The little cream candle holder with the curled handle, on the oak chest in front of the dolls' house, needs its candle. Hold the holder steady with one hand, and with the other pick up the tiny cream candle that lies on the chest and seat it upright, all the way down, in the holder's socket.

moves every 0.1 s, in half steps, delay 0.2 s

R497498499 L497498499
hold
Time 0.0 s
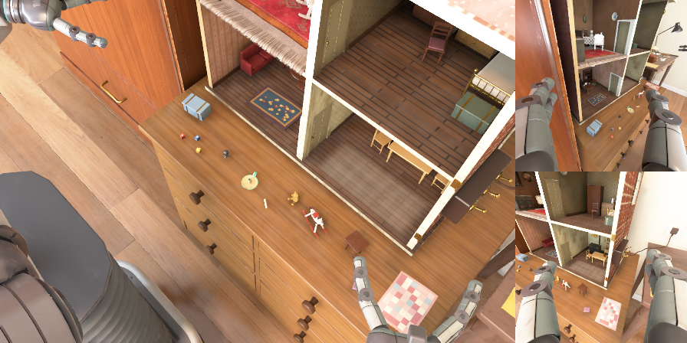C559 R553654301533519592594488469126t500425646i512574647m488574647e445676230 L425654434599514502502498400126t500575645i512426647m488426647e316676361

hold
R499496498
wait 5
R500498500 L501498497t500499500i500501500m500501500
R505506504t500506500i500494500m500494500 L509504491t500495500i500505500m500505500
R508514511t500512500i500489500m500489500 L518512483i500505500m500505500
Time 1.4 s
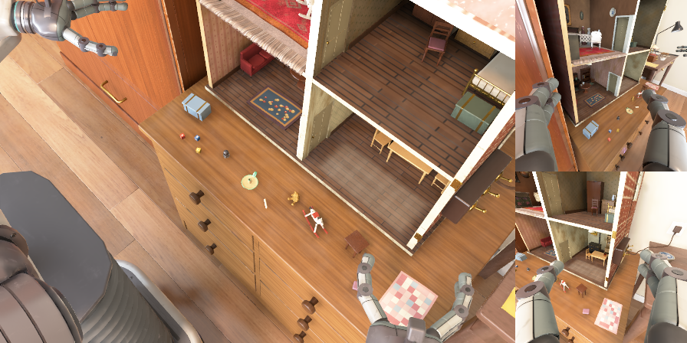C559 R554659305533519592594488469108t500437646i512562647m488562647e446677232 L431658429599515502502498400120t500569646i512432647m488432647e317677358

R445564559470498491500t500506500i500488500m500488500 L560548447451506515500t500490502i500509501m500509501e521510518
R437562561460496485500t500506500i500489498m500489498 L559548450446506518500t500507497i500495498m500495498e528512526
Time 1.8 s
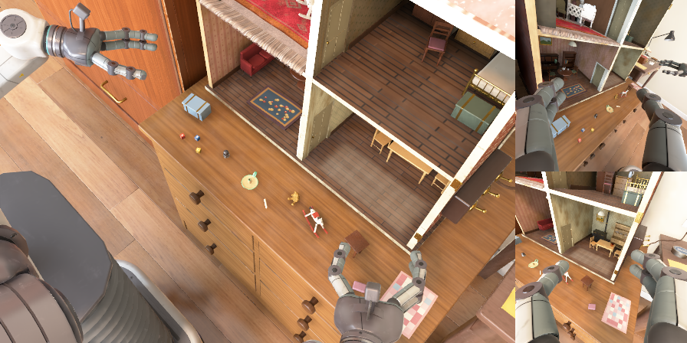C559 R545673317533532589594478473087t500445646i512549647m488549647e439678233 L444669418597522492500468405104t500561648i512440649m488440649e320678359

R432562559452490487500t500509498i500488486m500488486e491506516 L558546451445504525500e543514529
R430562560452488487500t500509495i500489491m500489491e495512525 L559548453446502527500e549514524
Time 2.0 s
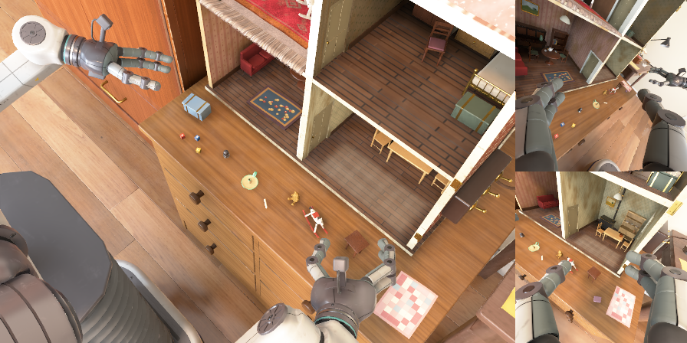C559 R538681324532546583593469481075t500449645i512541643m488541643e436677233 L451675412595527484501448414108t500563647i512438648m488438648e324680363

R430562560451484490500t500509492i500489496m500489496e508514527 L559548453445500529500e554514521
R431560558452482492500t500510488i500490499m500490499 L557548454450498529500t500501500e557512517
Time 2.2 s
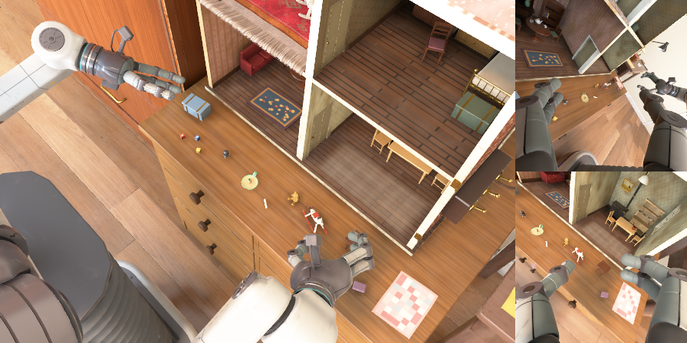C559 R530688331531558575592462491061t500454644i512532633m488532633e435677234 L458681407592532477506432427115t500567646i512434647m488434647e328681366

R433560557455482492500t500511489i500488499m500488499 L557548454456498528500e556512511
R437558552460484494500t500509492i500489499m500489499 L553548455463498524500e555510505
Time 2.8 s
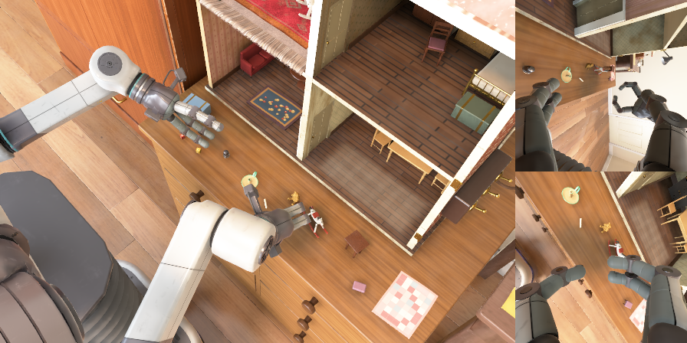C559 R509709348526584548587458525027t500472629i512516631m488516631e439682245 L476697393582542462528411463118t500568645i512433647m488433647e346685368

R471534527500498500500i500499500m500499500 L517522486
R480528522t500506500 L511516492
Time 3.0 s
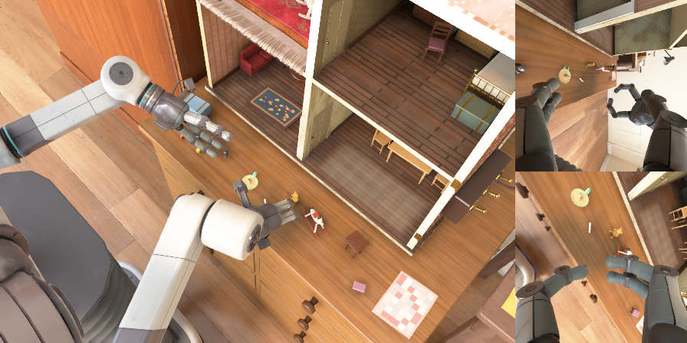C559 R505714352526585546587459527022t500475629i512514631m488514631e438683247 L479702390582542461528411464118t500568645i512433647m488433647e349685367

R490522515t500505500 L504508495
R496512509t500501500
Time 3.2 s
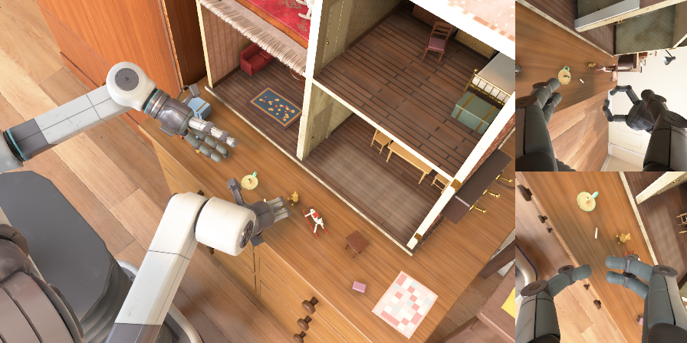C559 R502718355526585546587459527017t500480630i512513631m488513631e436683248 L481704389582542461528411463118t500568645i512433647m488433647e351686366

R498506505t500503498i500497499m500497499
Rt500502500i500501500m500501500
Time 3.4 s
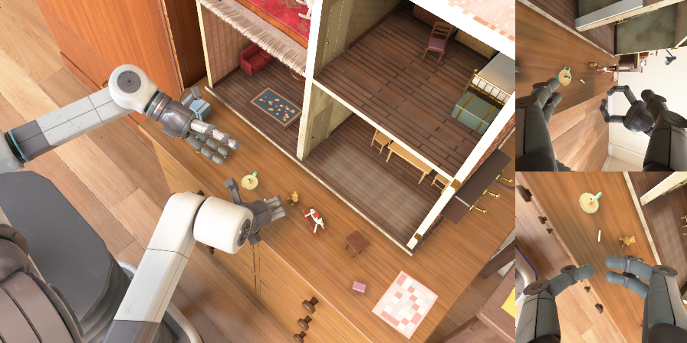C559 R501720356526585546587459527014t500482630i512513631m488513631e435683249 L482705388582542461528411463118t500568645i512433647m488433647e351686366

Rt500503499i500498499m500498499
Rt500502501i500501501m500501501
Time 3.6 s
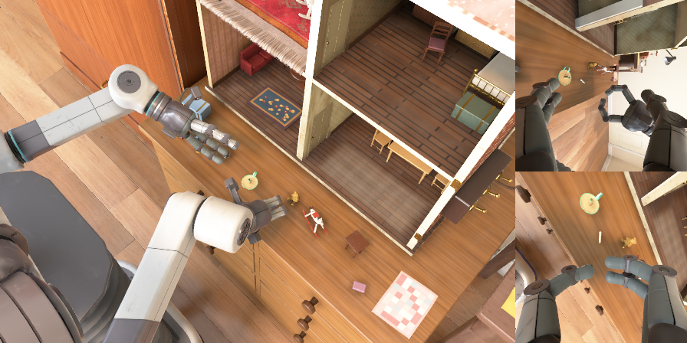C559 R501721357526585546587459527012t500483629i512512630m488512630e435683250 L482705388582542461528411463118t500568645i512433647m488433647e351686366

Ri500501500m500501500
hold
R499496498 L499496498
R498494496
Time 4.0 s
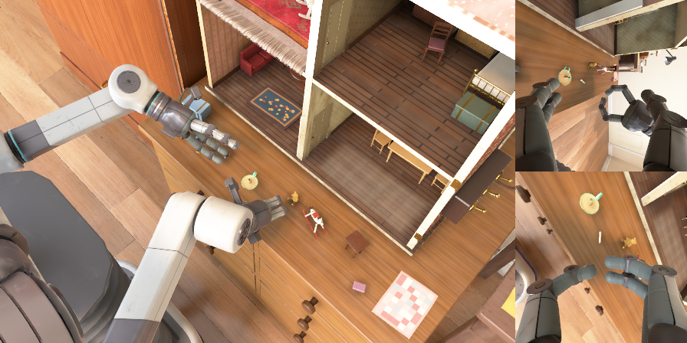C559 R501721357526585547587459527010t500486629i512513631m488513631e436683250 L482705388582542461528411463118t500568645i512433647m488433647e351686366

L499496498
hold
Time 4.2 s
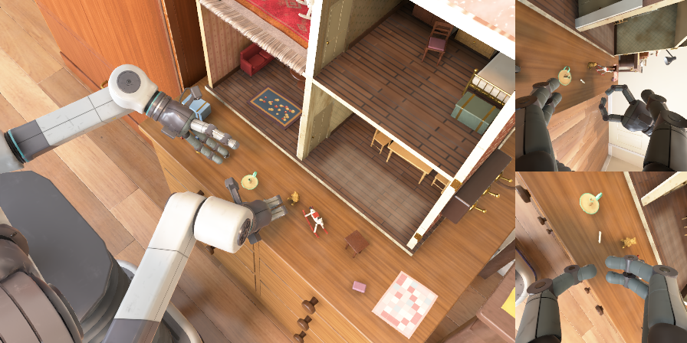C559 R501720357526585547587459527011t500486630i512514630m488514630e436683250 L482705388582542461528411463118t500568645i512433647m488433647e351686366

hold
R498500505498506505500
R498500513497512511500
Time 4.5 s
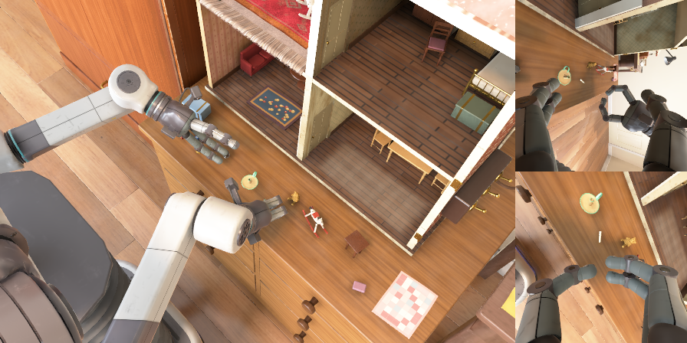C559 R501720357526585546587459527011t500486630i512514630m488514630e435683250 L482705388582542461528411463118t500568645i512433647m488433647e351686366

R500500516493522517500
R499500514488532525500
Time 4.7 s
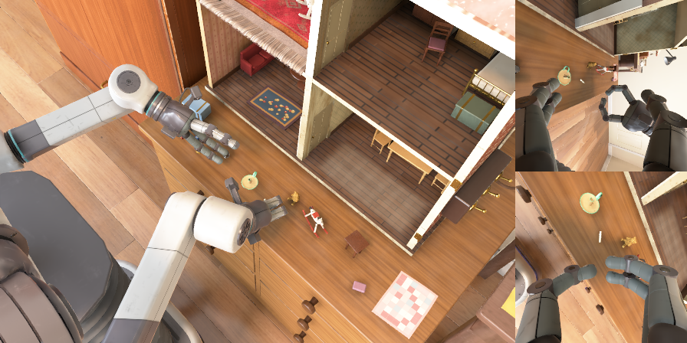C559 R501721357525585546588460526011t500486630i512514630m488514630e435683251 L482705388582542461528411463118t500568645i512433647m488433647e351686366

R500502516485544531500
R499504519480554535500e498502606
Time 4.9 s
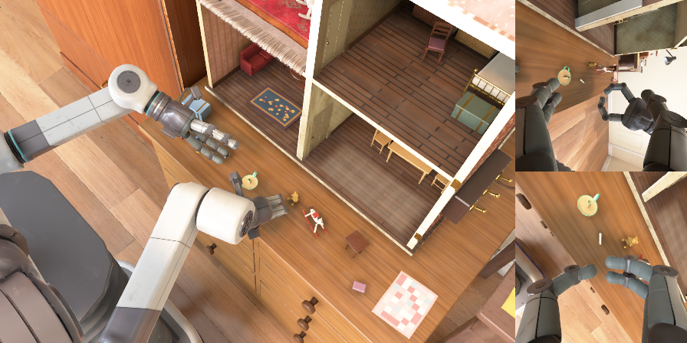C559 R501721359523588542592466520011t500486630i512514630m488514630e434684257 L482705388582542461528411463118t500568645i512433647m488433647e351686366

R497506520479556532500e526502586
R500506516478554527500e549502562
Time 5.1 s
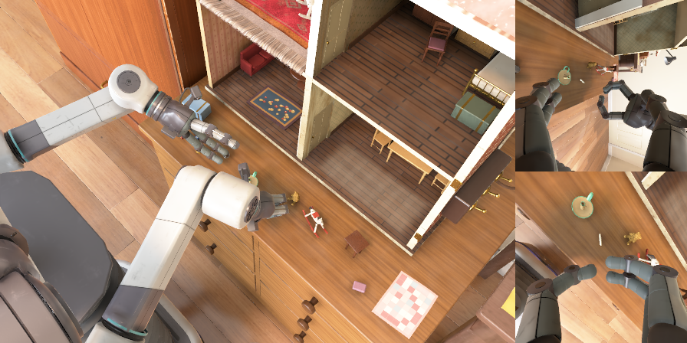C559 R501722360518592533597478506011t500486630i512514630m488514630e433685267 L482705388582542461528411463118t500568645i512433647m488433647e351686366

R499508512478550523500e547498554 L499496498
R499506512480544518500e544496544
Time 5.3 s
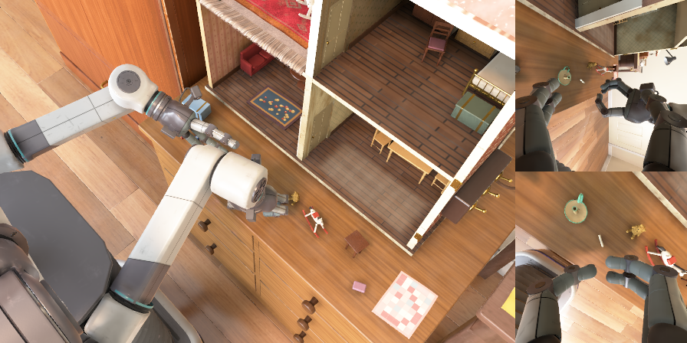C559 R500723363512597522599491486011t500486630i512514630m488514630e435685276 L482705388582542461528411463118t500568645i512433647m488433647e351686366

R499504510484536513500e542496532
R501504506487526509500e535496522
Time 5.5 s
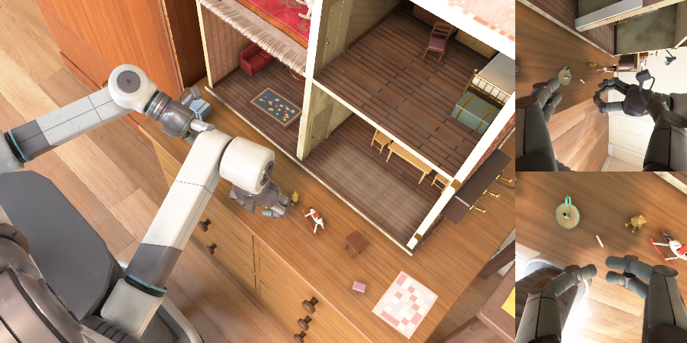C559 R500724364507599512595497468011t500486630i512514630m488514630e440685282 L482705388582542461528411463118t500568645i512433647m488433647e351686366

R501506506492518507500
R500506504495512503500
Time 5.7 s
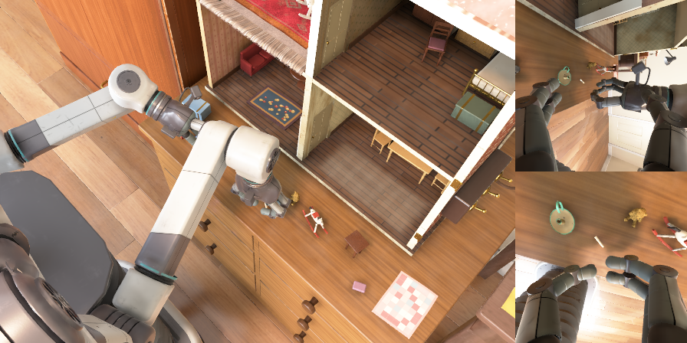C559 R500725365503600505589500455011t500486630i512514630m488514630e445684286 L482705388582542461528411463118t500568645i512433647m488433647e351686366

R499502503
hold
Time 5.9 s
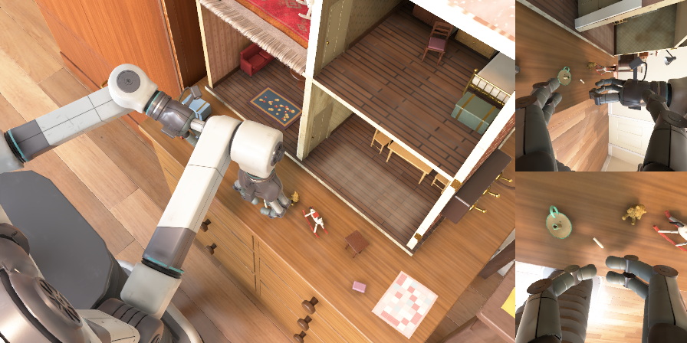C559 R500726366501600501586500449011t500486630i512514630m488514630e447684288 L482705388582542461528411463118t500568645i512433647m488433647e351686366

hold
R501502502501500502500
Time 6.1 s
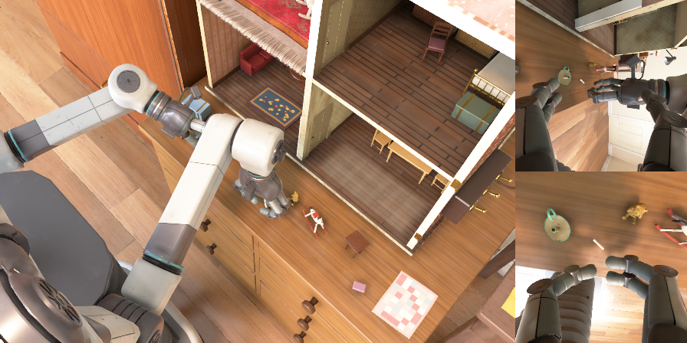C559 R500726366500600500584500446011t500486630i512514630m488514630e447684289 L482705388582542461528411463118t500568645i512433647m488433647e351686366

R503506505
R505512509500502500500
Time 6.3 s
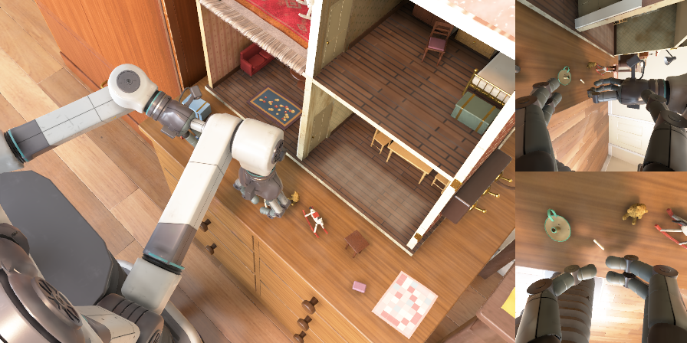C559 R500726366500600500584500446011t500486630i512514630m488514630e447684289 L482705388582542461528411463118t500568645i512433647m488433647e351686366

R507518508500504500500
R506522506
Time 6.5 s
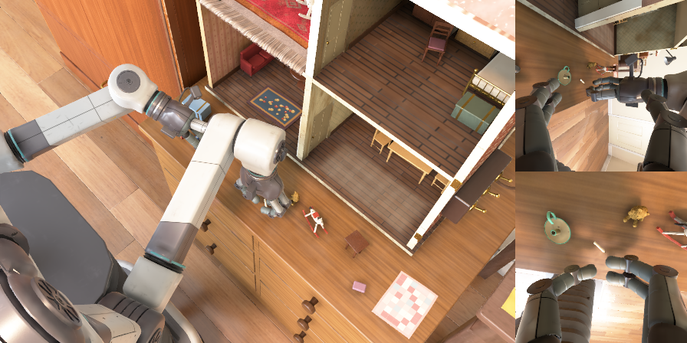C559 R501727367500600500584500446011t500486630i512514630m488514630e447683290 L482705388582542461528411463118t500568645i512433647m488433647e351686366

R504524507502502499500
R502520504
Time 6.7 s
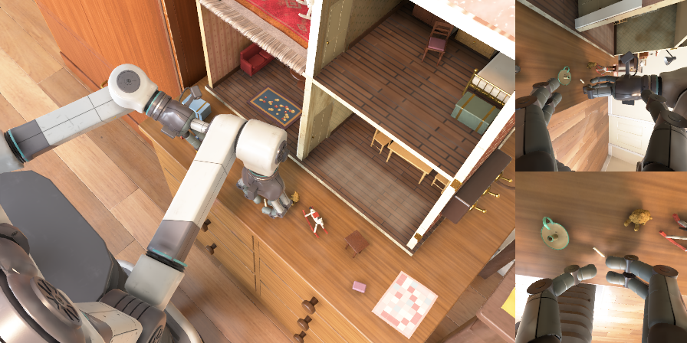C559 R502730368499600500583500445011t500486630i512514630m488514630e448683291 L482705388582542461528411463118t500568645i512433647m488433647e351686366

R500516500
R499512498
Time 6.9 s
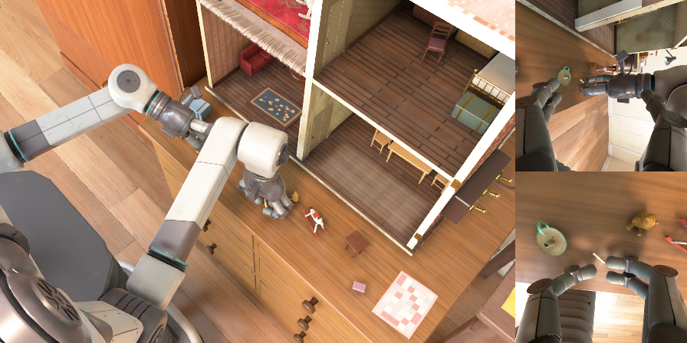C559 R502733369500600500583500444011t500486630i512514630m488514630e448683291 L482705388582542461528411463118t500568645i512433647m488433647e351686366

R499508498500500500500
hold
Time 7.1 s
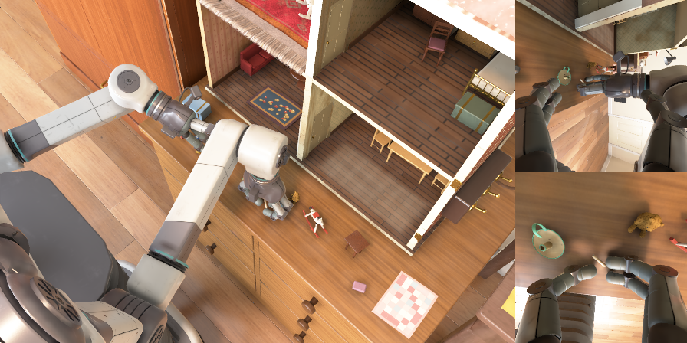C559 R502735369500600500583500444011t500486630i512514630m488514630e448683291 L482705388582542461528411463118t500568645i512433647m488433647e351686366

hold
Rt500505500i500496500m500496500
hold
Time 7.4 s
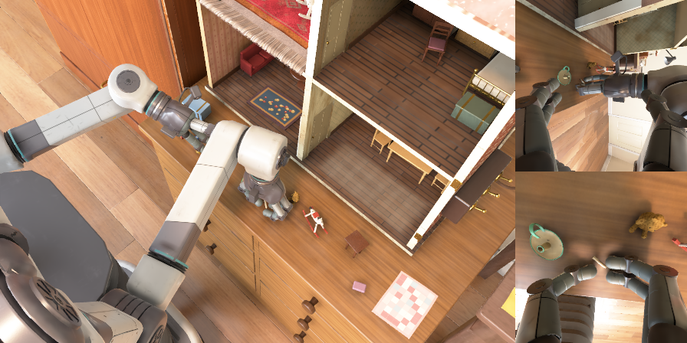C559 R502735369500600500583500444011t500486629i512514630m488514630e448683291 L481705388582542461528411463118t500568645i512433647m488433647e351686366

Ri500496500m500496500
Rt500503501i500496501m500496501
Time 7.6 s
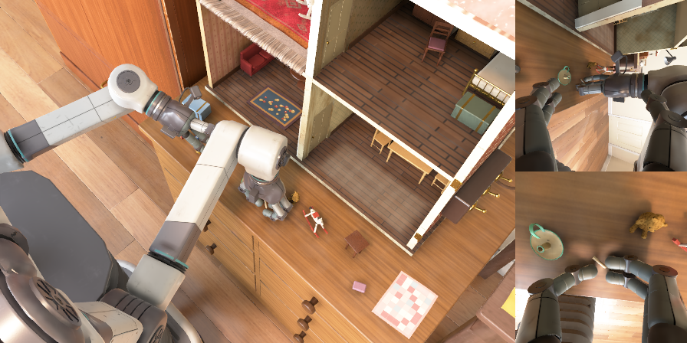C559 R502735369500600500583500444007t500488629i512512630m488512630e448683291 L482705388582542461528411463118t500568645i512433647m488433647e351686366

Rt500503501i500496501m500496501
Rt500503501i500496501m500496501
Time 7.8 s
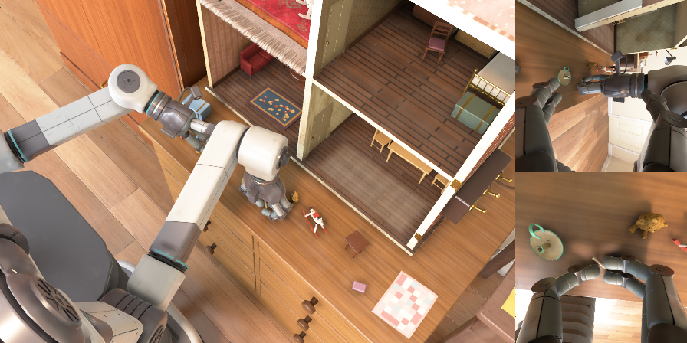C559 R502735369500600500583500444002t500491629i512510630m488510630e448683291 L482705388582542461528411463118t500568645i512433647m488433647e351686366

Rt500499500i500499500m500499500
Rt500502499i500498499m500498499
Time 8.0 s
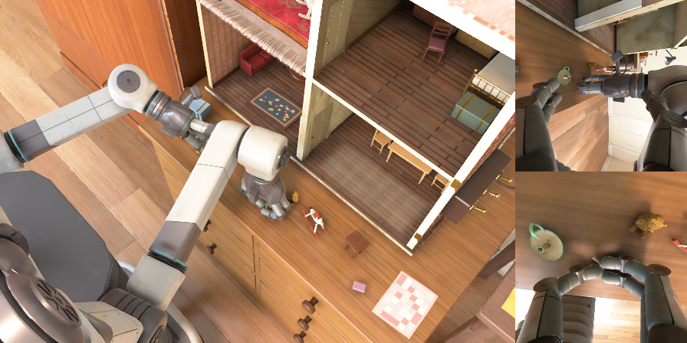C559 R502735369500600500583500444000t500492629i512507631m488507630e448683291 L482705388582542461528411463118t500568645i512433647m488433647e351686366

R499502498t500503498i500497499m500498499
Ri500498499
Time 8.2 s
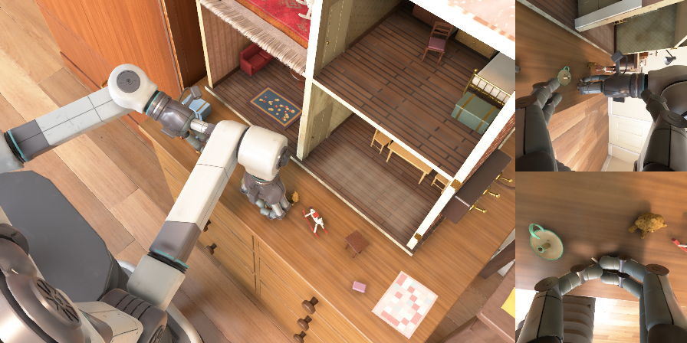C559 R502735369500600500583500444000t500493629i512506630m488506630e448683291 L482705388582542461528411463118t500568645i512433647m488433647e351686366

Rt500502499
hold
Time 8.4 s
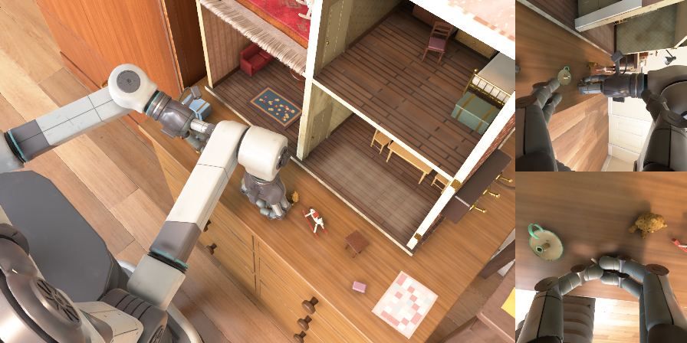C559 R502735369500600500583500444000t500494629i512506630m488505630e448683291 L482705388582542461528411463118t500568645i512433647m488433647e351686366

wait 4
R499494498
R499486498
R499478498503492501500e510502493
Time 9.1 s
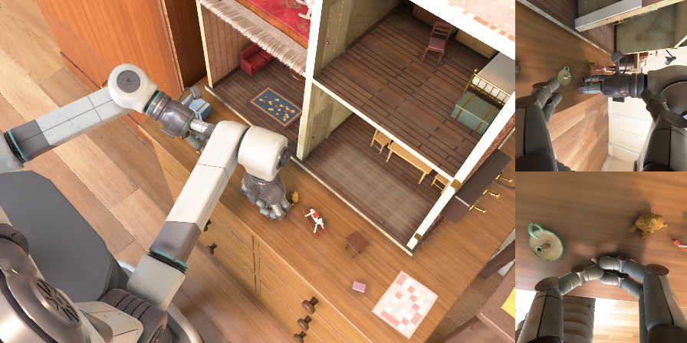C559 R502735369500600500583500444000t500494628i512506630m488505630e448683291 L482705388582542461528411463118t500568645i512433647m488433647e351686366

R499478498508476502500i500498499
R498480496514458501500
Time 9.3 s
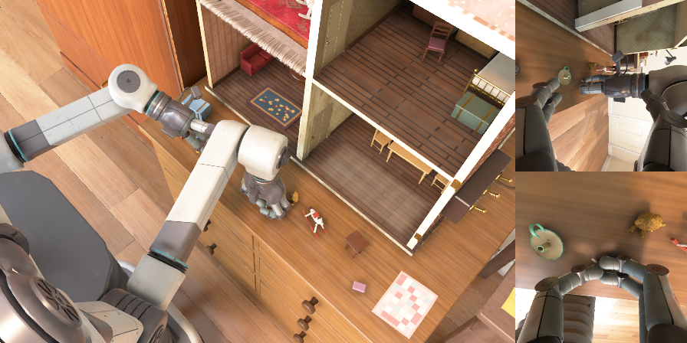C559 R502734369500600500583500444000t500494629i512506630m488505630e448683291 L482705388582542461528411463118t500568645i512433647m488433647e351686366

R499484498519446501500
R499486498522436499500
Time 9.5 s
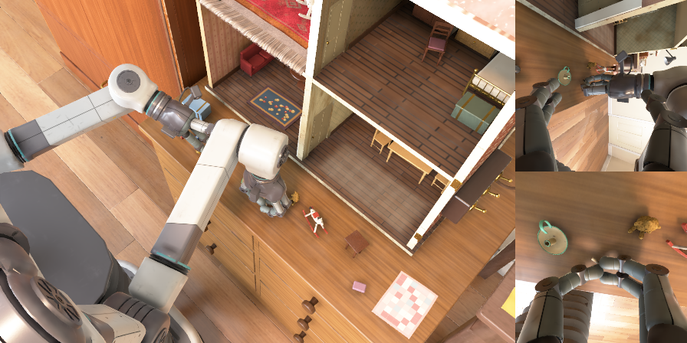C559 R502732369499600503587502451000t500494629i512506630m488505630e449684289 L482705389582542461528411463118t500568645i512433647m488433647e351686366

R501488497528430496500
R500488496530426493500 L502500499
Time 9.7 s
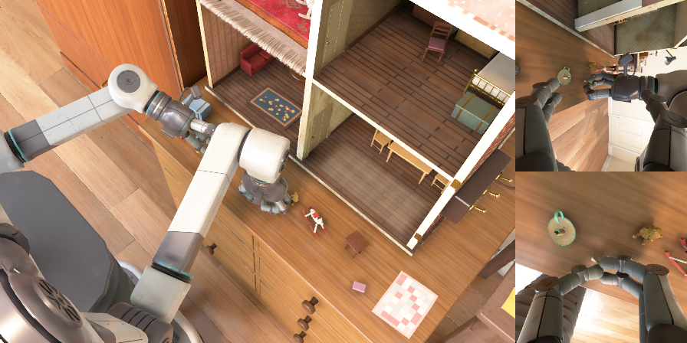C559 R502731369497600509595505470000t500494629i512506630m488505630e451684285 L482704388582542461528411463118t500568645i512433647m488433647e351686366

R498488496530426488500 L505502497
R497488499533426485500e541496433 L513504495
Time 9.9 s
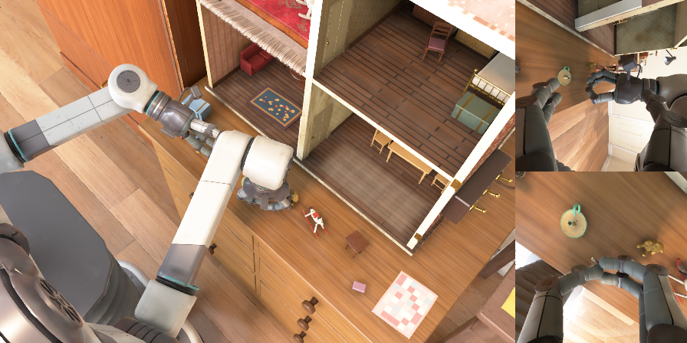C559 R502729369495598518600506497000t500494629i512506630m488505630e454685279 L482705388582542461528411463118t500568645i512433647m488433647e351686366

R498488501533426482500 L520508494
R499490498533428478500 L527514492
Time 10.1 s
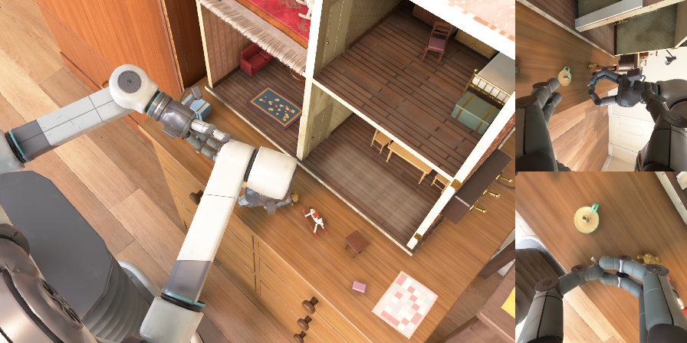C559 R502728369493596527597500525000t500494629i512506630m488505630e457685272 L482705388582542461528411463118t500568645i512433647m488433647e351686366

R497488499536430474500 L533518489499498503500
R498490501537434471500 L533518489
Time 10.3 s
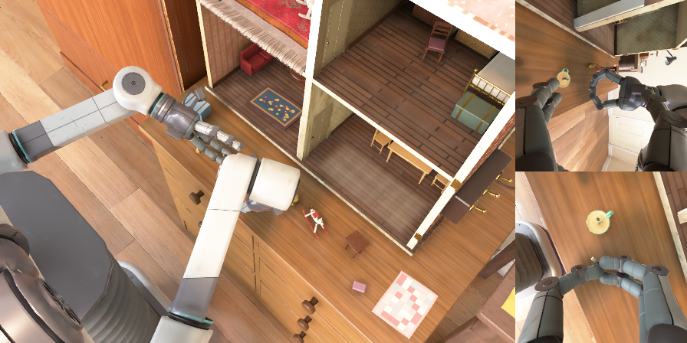C559 R502727370490592537586489550000t500494629i512506630m488505630e462684264 L484706388582542461528411463118t500568645i512433647m488433647e353686366

R496490502537434467500 L531518490
R496490502537436464500 L527520492
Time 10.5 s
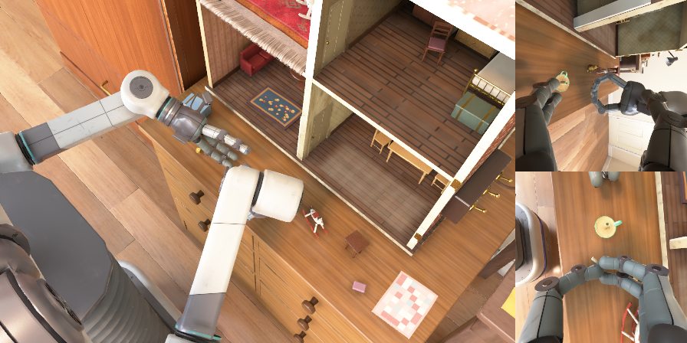C559 R501726370488588546568474569000t500494629i512506630m488505630e466683257 L488708387582542462529411464118t500568645i512433647m488433647e356686367

R495492503538438461500 L523520492e528498494
R496492505538440457500 L517518493
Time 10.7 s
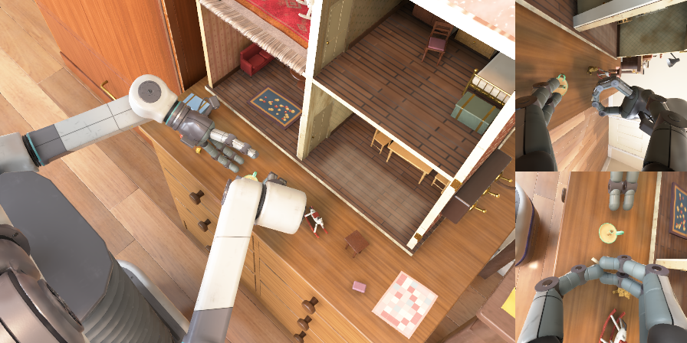C559 R501725370486583554545457578000t500494629i512506630m488505630e470681251 L492711386582543462529411464118t500568645i512433647m488433647e359686367

R496492505539442454500 L510516497
R496494505541446453500 L504512498
